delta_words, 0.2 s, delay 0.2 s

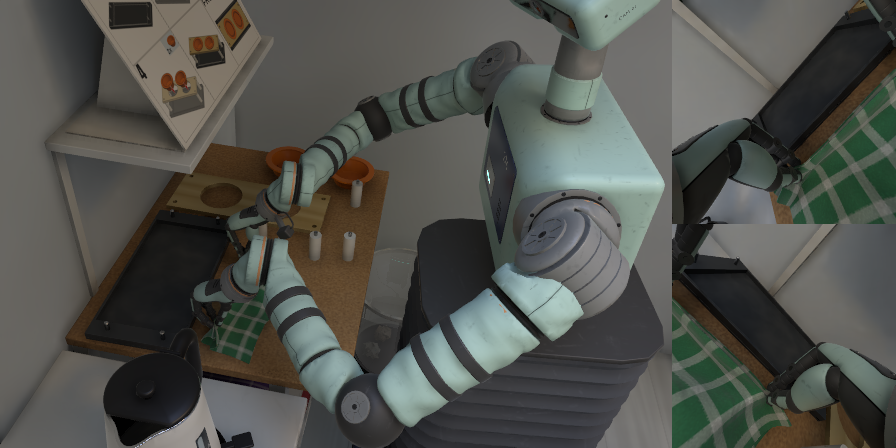R -125 830 887, -2 100 0, -99 -2 16, 0, tips 13 32 105, 20 40 105, 4 40 106. L -156 834 712, -1 100 0, 99 1 -16, 0, tips 13 -30 105, 21 -41 105, 5 -41 106. Base. Camera 1692, 5 64 76, 100 -7 0

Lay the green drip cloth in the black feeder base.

R left 11 down 21 away 5 tipright 1t501520492i496488495m500494497 L left 8 down 17 away 4 tipaway 0t501479492i495512494m499507496 B500500500
